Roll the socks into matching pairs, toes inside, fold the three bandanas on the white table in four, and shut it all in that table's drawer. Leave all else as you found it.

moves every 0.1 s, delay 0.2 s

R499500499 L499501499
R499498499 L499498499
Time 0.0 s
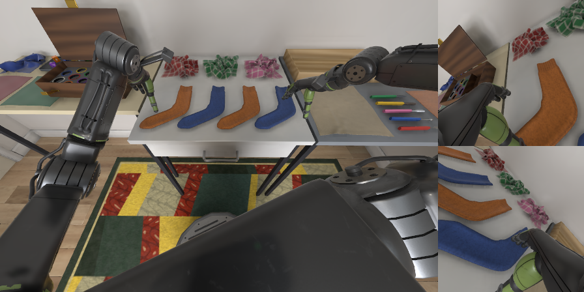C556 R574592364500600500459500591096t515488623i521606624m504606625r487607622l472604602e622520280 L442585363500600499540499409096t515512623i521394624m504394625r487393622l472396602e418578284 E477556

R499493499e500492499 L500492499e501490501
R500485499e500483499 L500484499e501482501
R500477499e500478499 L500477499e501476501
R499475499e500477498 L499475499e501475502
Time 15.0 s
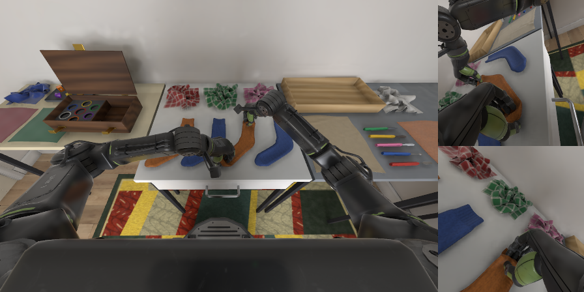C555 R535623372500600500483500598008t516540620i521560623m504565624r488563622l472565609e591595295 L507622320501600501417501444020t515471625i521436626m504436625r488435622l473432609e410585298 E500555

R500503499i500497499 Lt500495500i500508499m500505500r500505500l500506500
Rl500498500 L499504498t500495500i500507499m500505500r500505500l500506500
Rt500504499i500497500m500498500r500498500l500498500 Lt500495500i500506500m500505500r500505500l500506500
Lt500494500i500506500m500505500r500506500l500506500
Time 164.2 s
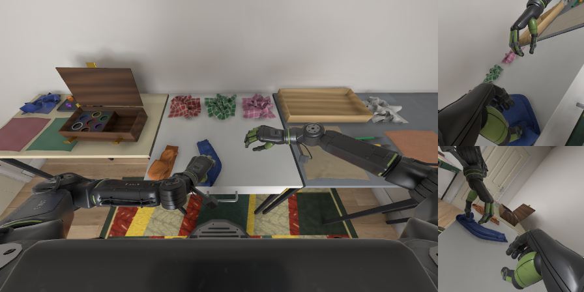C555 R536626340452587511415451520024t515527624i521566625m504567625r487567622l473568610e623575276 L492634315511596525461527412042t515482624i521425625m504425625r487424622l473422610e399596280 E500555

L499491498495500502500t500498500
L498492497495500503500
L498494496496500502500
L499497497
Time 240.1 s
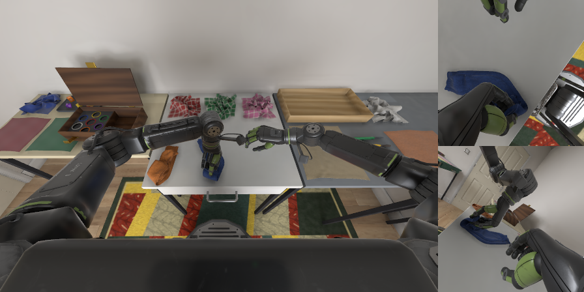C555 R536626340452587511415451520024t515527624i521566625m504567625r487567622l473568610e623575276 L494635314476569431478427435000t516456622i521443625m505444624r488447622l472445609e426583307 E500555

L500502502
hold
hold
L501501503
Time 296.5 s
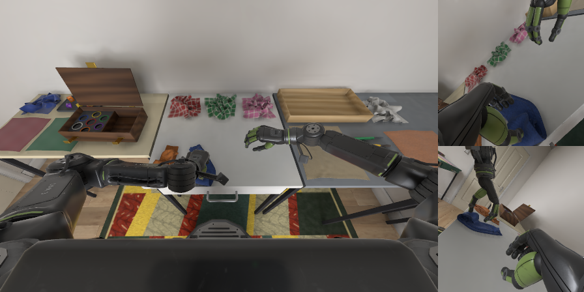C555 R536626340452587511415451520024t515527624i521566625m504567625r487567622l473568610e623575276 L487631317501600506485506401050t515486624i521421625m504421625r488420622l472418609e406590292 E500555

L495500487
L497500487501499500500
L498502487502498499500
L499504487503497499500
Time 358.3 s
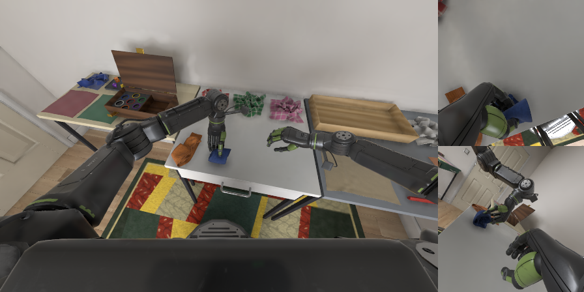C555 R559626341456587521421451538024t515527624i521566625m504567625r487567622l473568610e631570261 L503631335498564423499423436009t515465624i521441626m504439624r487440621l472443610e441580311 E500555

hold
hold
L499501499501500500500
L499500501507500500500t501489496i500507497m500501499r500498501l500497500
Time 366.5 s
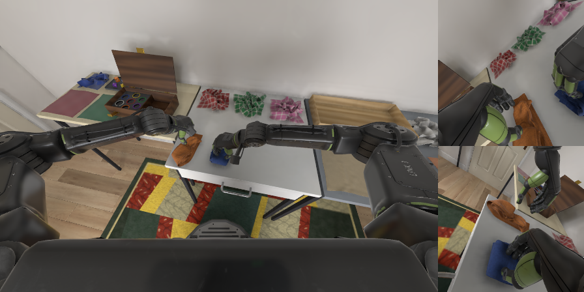C555 R505635336497600502413497550024t515527624i522566625m503566625r487567622l473568610e599571304 L469622350501600503471503404040t515481624i521426626m504426625r487425622l473423610e392568291 E500555

R500505499i499501500
R501506499
R501506499i500501500e499499501
R500500499e500498501
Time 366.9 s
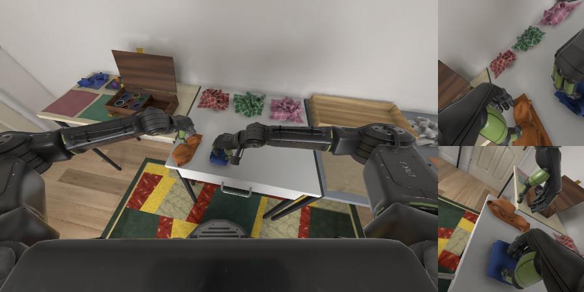C555 R504636336496600502413496550024t515527624i521566625m504566625r487567622l473568610e599571304 L469622350501600503471503404040t515481624i521426626m504426625r487425622l473423610e392568291 E500555

hold
R501502499
Rt500500501m500501501
hold
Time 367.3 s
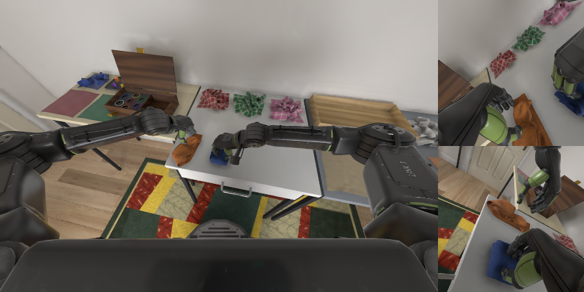C555 R504636336496600502413496550024t515527624i521566625m504566625r487567622l473568610e599571304 L469622350501600503471503404040t515481624i521426626m504426625r487425622l473423610e392568291 E500555

Rm500502501
R502502499i501501501 Lt500506500i500494500m500494500r500495500l500494500
R509501497 L500501498498500501500t500508500i500492500m500492500r500492500l500493500
R517501494t500499500 L500501497497500501500
R522502493 L500501497496500501500
R523502492m500499500 L500501497496500501500t500501500
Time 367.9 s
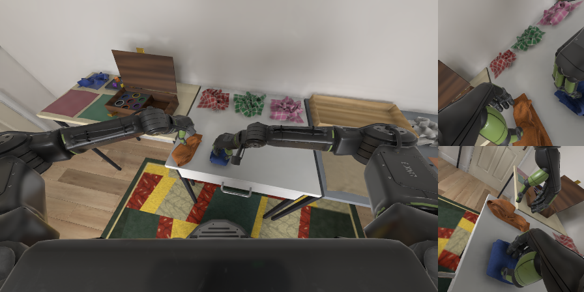C555 R506636336496600502413496550025t515528625i521568626m504567626r487567622l473568610e601571303 L469622350501600502471502404049t515485624i521421626m504421625r487421622l473418610e392568291 E500555

R525502492i499499499 L500502497495499502500
R527503492i499498499 L500502497495499502500
R530503491 L500502497495500502500
R532502490500500499500 L500502497494500502500
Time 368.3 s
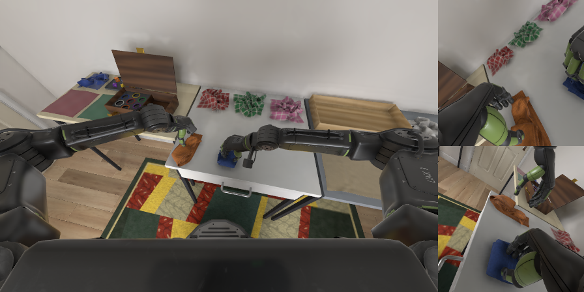C555 R515635333496600502413496550026t515527625i521567626m504567626r487567622l473568610e608569297 L468622348499600495472495404055t515488624i521418626m504418625r487417622l473416610e393567292 E500555

R535502489m499499500 L500502497494500502500
R536502489e523485476 L499503497493500502500
R538502489i500499500 L499503497493499502500
R540502488t500500499m500499500 L500503497493499503500
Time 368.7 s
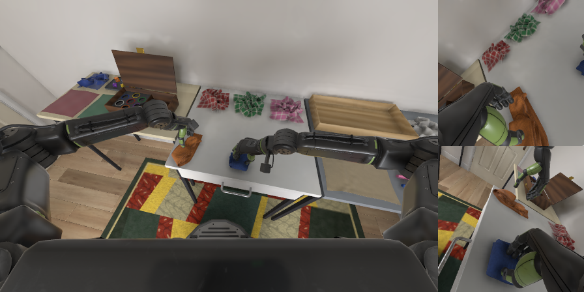C555 R528636329497600502413496550025t515527625i521567625m504567626r487567622l473568610e618566288 L468622347496599487472486405055t515488624i521418626m504418625r487417622l473416610e394566294 E500555

R541502487 L500503498493500503500
R541502487 L500503498493500502500
R541502488 L500504499493500502500
R540502488m501500500 L499504499493499502500
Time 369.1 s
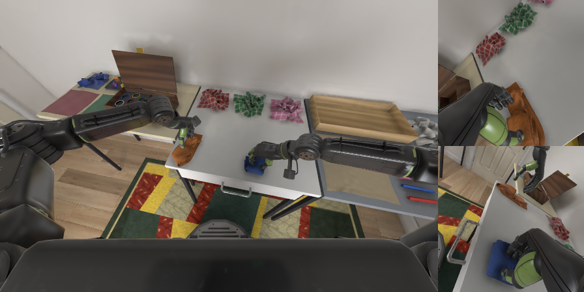C555 R545636325497600502413496550025t515527624i521566625m503566625r487567622l473568610e627561276 L467624346493597476474475407055t515488624i521418626m504418625r487417622l473416610e397566297 E500555

R539501488 L500504498494499502500
R537501489i501499500 L500503498494500501500
R535502490 L500503499494500501500
R532502490 L499504499495500502500
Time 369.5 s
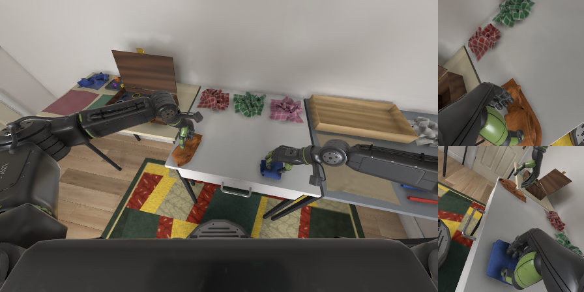C555 R562636320497600502413496550025t515527624i521566625m504566625r487567622l473568610e633556262 L467625345490594466475465410055t515488624i521418626m504418625r487417622l473416610e400566299 E500555

R530501490 L499504499496500502500
R528501491 L499503499496499501500
R525501492i499500500 L500503500496499501500
R523501493 L500503500496500501500
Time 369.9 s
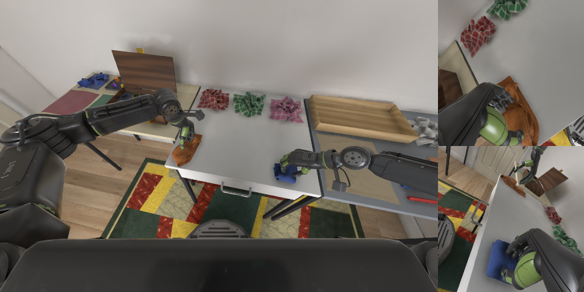C555 R575636317497600502413496550025t515527624i522566625m504566625r487567622l473568610e636554251 L467626345488590459476457413055t515488624i521418626m504418625r487417622l473416610e402566301 E500555

R522501494m499500500 L500503500497500501500
R520501494 L499503500497500501500
R512501496
hold
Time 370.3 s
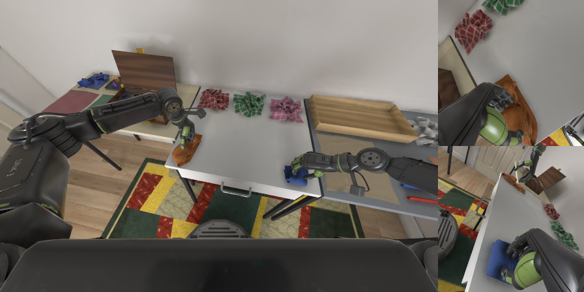C555 R586636314497600502413496550025t515527624i521566625m504566625r487567622l473568610e637552244 L467627345487588453477452415055t515488624i521418626m504418625r487417622l473416610e404566303 E500555

L499501499
hold
R499500499500500500500
R499491499501500502500 L499503499
R499482500502500504500 L499506499
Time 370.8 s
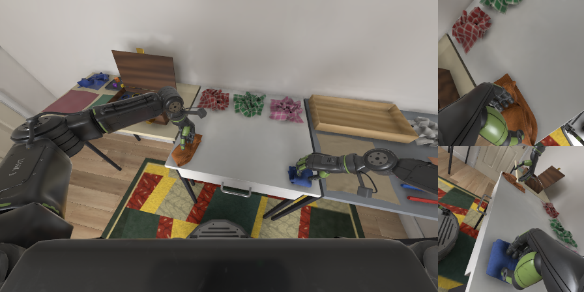C555 R589636313497600502413497550025t515527624i521566625m504566625r487567622l473568610e637551243 L467627345487587452478450416055t515488624i521418626m504418625r487417622l473416610e405566303 E500555

R498478501503500505500m501500500 L499507498500499499500
R496479502504500506500 L499507498
R492484505504500507500 L499506499
R488489509504499507500 L499506500
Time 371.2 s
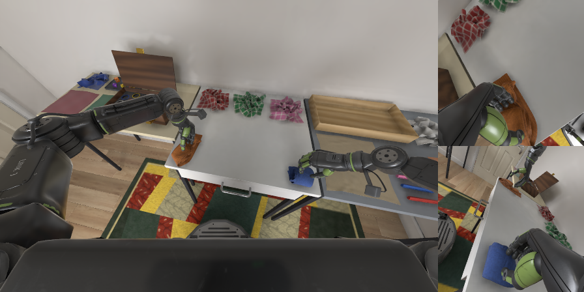C555 R588629314492600504414491550025t515527624i521566625m504566625r487567622l473568610e637550239 L467629345487587452478450416055t515488624i521418626m504418625r487417622l473416610e405567303 E500555

R480492516505498508500 L499506500
R472494522505498509500 L499506499
R467496525505498509500 L499506499
R466498526505499509500 L499506499e501499501
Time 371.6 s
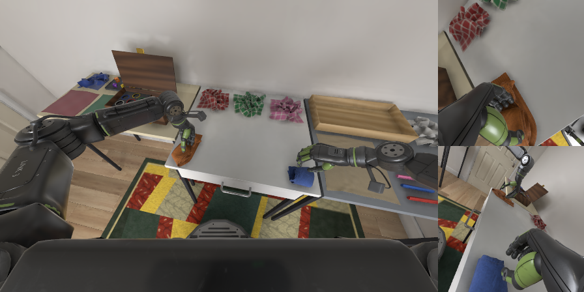C555 R583624318481598510415479547025t515527624i521566625m504566625r487567622l473568610e637550241 L467631345488587451478450416055t515488624i521418626m504418625r487417622l473416610e405568303 E500555

R469500524505499508500 L499505499e501496502
R472502522505499507500e495507529 L500505499e501498501
R474504520504499506500e494509527 L500504499e501501500
R476505519503499506500e493514523 L499504499
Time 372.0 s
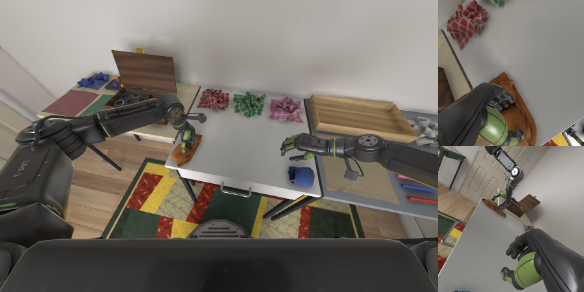C555 R568622329468593516417465544025t515527624i521566625m504566625r487567622l473568610e635554253 L467634344488587451478450416055t515488624i521418626m504418625r487417622l473416610e405568303 E500555

R478507516503499505500e493517518
R480506514503499504500e493517515 L499503499
R483506513503499504500e493517512 L499503499
R486506511502499504500e493517510
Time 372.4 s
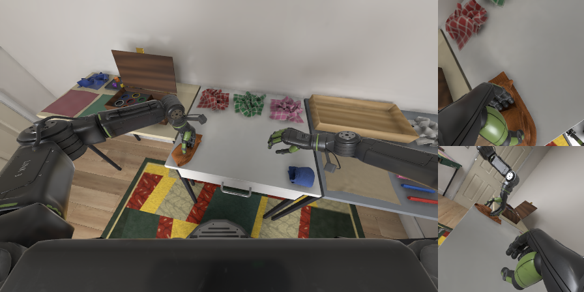C555 R558624338460590520420455540025t515527624i521566625m504566625r487567622l473568610e632560263 L467635344488587452478450416055t515488624i521418626m504418625r487417622l473416610e405569302 E500555

R491504506 L499502499
hold
hold
hold
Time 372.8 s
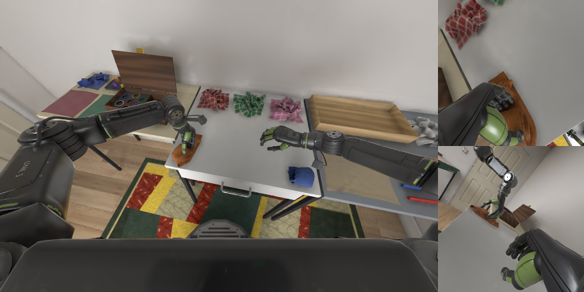C555 R552626342455587521422450538025t515527624i521566625m504566625r487567622l473568610e630566268 L467635344488587452478450416055t515488624i521418626m504418625r487417622l473416610e405569302 E500555

R499500499
L500501499
L505502498500498501500
L510502496500497501500
L514502495500496500500m501499501
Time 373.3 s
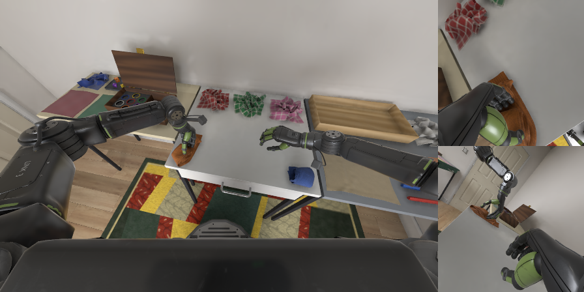C555 R552626342455587521422450538025t515527624i521566625m504566625r487567622l473568610e630566268 L468636344488587452478450416055t515488624i521418625m504419625r487417622l473416610e406569302 E500555

L516502495500495500500
L518502494500494500500
L521502493500494500500m500498500
L523502493500493500500i500498500
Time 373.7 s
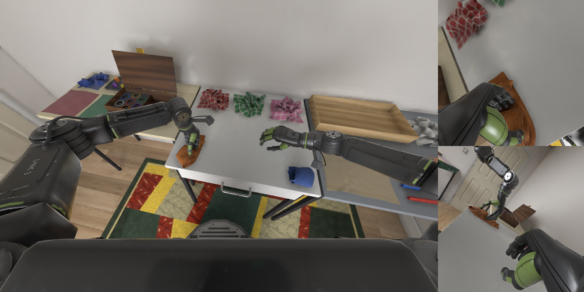C555 R552626342455587521422450538025t515527624i521566625m504566625r487567622l473568610e630566268 L474636343491587451485450415054t515488624i521419625m504419625r487417622l473416610e409570304 E500555

L525502493500492499500m500497500
L525502492499491499500
L524502491499491500500
L522502490500491500500m500497501
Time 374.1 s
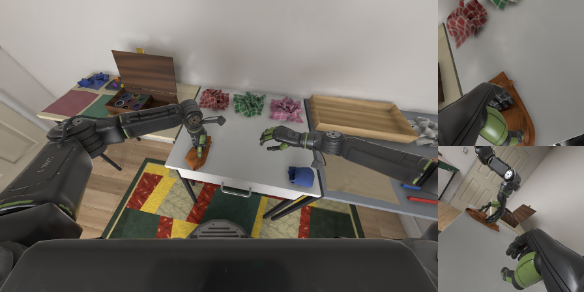C555 R552626342455587521422450538025t515527624i521566625m504566625r487567622l473568610e630566268 L484636341496587451494451413054t515488624i521419625m504419625r487417622l473416610e415572307 E500555

L519502488501492500500i500498500e512500505
L514502481501493499500
L510502475501494499500
L506503471501495500500
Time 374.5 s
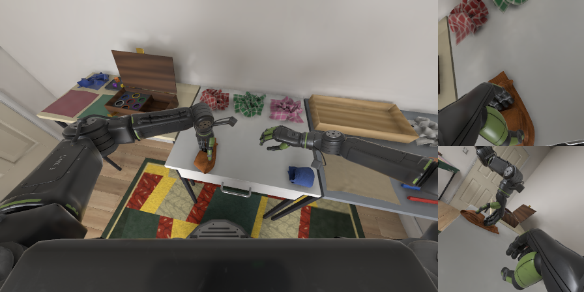C555 R551626342455587521422450538025t515527624i521566625m504566625r487567622l473568610e629566268 L493635337502587452505452413055t515488624i521418625m504418625r487417622l473416610e421573309 E500555

L504503470501496500500
L502503472501496500500
L501503475501497500500
L501503478501498500500
